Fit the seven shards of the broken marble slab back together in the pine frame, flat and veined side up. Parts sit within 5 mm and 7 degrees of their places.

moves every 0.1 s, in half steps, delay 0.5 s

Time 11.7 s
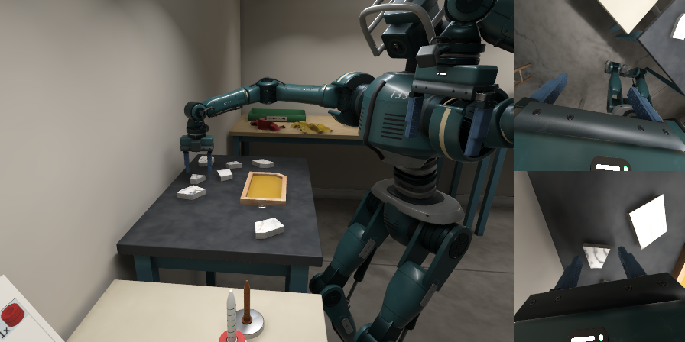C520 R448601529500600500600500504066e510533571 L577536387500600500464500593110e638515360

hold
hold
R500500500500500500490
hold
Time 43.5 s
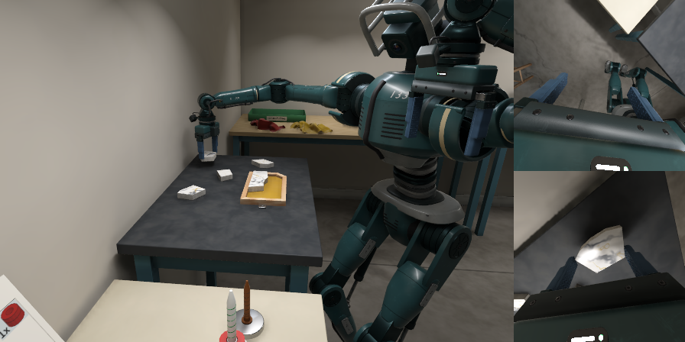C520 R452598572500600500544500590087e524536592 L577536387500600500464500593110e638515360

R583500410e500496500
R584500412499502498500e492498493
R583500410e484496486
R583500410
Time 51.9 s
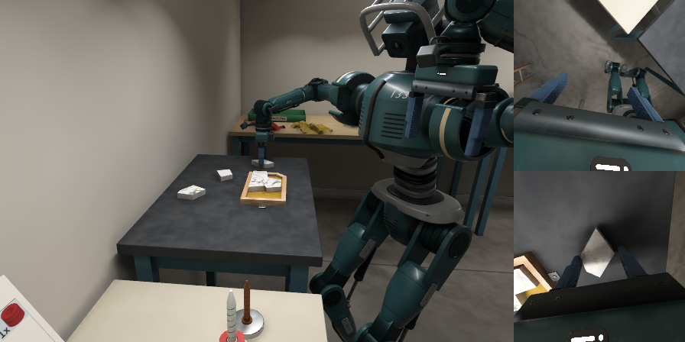C520 R506605575500600500517500599063e568537617 L577536387500600500464500593110e638515360

R500494500
R500488500
R499478498500504500500
R500468496500512500500
R504462489500528500500
R506464481500544500500e496508497
R506472472499562498500
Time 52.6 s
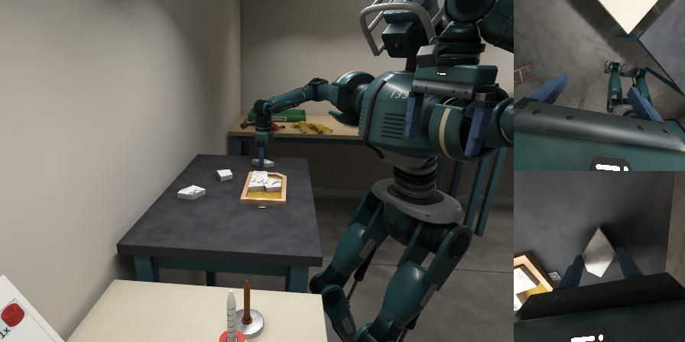C520 R506604575500600500517500599060e568537617 L577536387500600500464500593110e638515360

R507480465499578498500
R510490462500586500500
R510498462500588500500
R508500462500590500500
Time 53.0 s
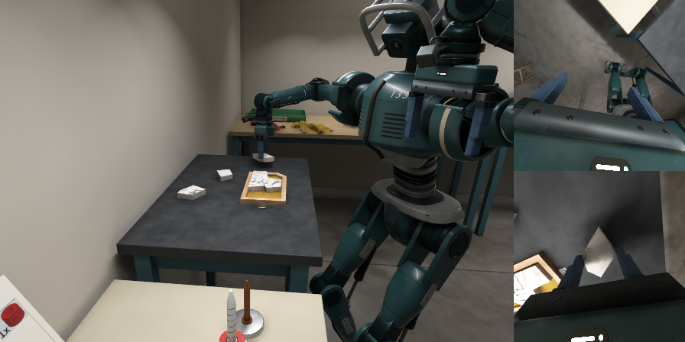C520 R506597573500600500532500595060e569537617 L577536387500600500464500593110e638515360

R507500461500590500500
R510498462499590498500
R510498462499590498500
R508500462500590500500
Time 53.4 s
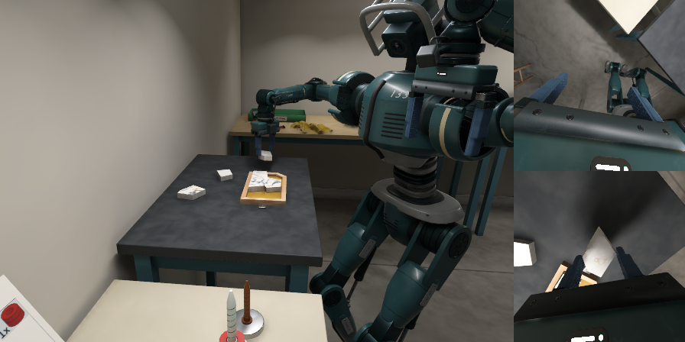C520 R508594565500600500580500560060e566537616 L577536387500600500464500593110e638515360

R508500462500590500500
R510498462500590500500
R510498462500590500500
R510500462500590500500
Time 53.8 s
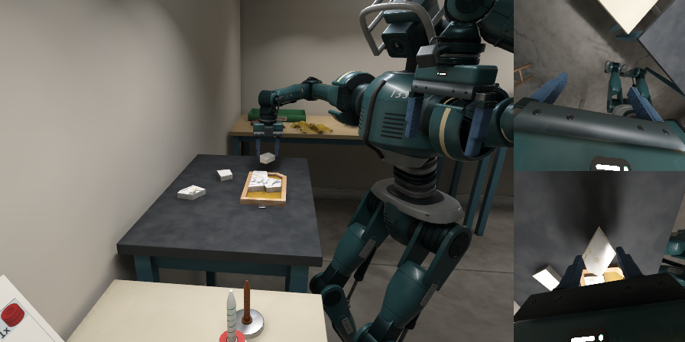C520 R510594557500600500600500496060e560536615 L577536387500600500464500593110e638515360

R508500462500590500500
R508500462499588498500
R508500462499590498500
R508498462500590500500e463494480 Le498500501
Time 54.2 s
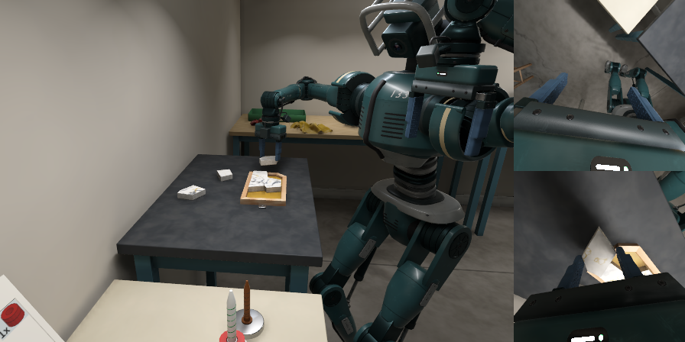C520 R512594548500600500575500434060e554536613 L577536387500600500464500593110e638515360

R508498462502588499500
R508498462500588500500
R509500464500586500500
R507500470500572500500
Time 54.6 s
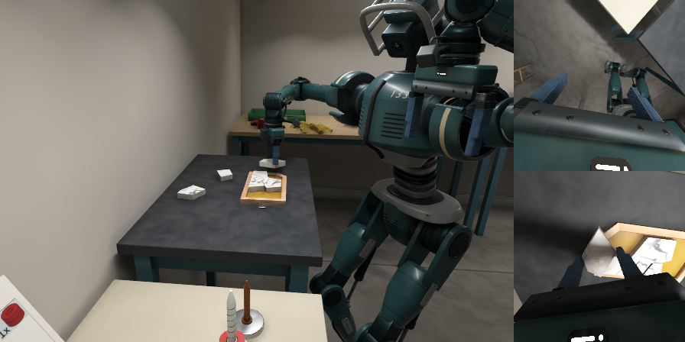C520 R515594540500600500516499401060e547536610 L577536387500600500464500593110e638515360

R506502477499556498500
R505504487499534498500
R502508495500516500500
R501510497500508500500
